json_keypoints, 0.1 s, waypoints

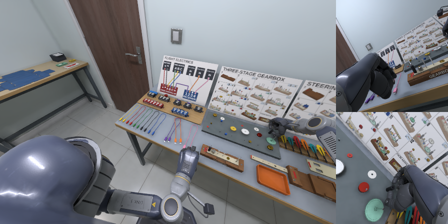R 712 -345 30, 3 1 -100, 97 23 3, 11, tips 18 28 107, 18 65 108, 7 43 74, -10 41 66, -22 39 60. L 373 17 70, 76 -7 -65, -65 -9 -75, 0, tips 21 -44 80, 18 -48 125, 6 -43 74, -10 -40 66, -22 -38 60. Base. Camera 107 34 573, 64 31 -70, 43 -90 0
{"right": {"points": [708.4, -346.2, 150.3, 697.1, -348.7, 29.8, 727.6, -341.3, 30.9], "thumb": [18.0, 28.0, 106.6], "index": [17.7, 65.4, 107.9], "middle": [6.7, 43.4, 73.9], "ring": [-10.1, 40.6, 66.3], "little": [-21.6, 39.1, 59.8]}, "left": {"points": [282.1, 26.1, 147.0, 366.8, 16.4, 62.0, 379.8, 18.3, 77.1], "thumb": [20.8, -43.9, 80.3], "index": [17.6, -48.3, 124.6], "middle": [6.2, -43.1, 74.2], "ring": [-9.9, -40.4, 66.2], "little": [-22.3, -38.3, 60.1]}, "base": [0.0, 0.0, 0.000]}

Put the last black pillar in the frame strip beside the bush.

{"right": {"points": [708.2, -346.4, 145.2, 697.2, -348.8, 24.7, 727.9, -341.5, 25.9], "thumb": [18.0, 27.8, 105.9], "index": [17.7, 65.3, 107.8], "middle": [6.7, 43.7, 73.2], "ring": [-10.1, 40.6, 66.5], "little": [-21.2, 39.1, 59.5]}, "left": {"points": [282.3, 26.6, 147.3, 366.8, 17.0, 62.0, 379.8, 18.9, 77.0], "thumb": [21.4, -44.4, 80.9], "index": [16.9, -49.2, 125.1], "middle": [6.1, -42.8, 74.8], "ring": [-9.9, -40.6, 66.1], "little": [-22.4, -38.6, 60.6]}, "base": [-0.1, -0.3, 0.000]}
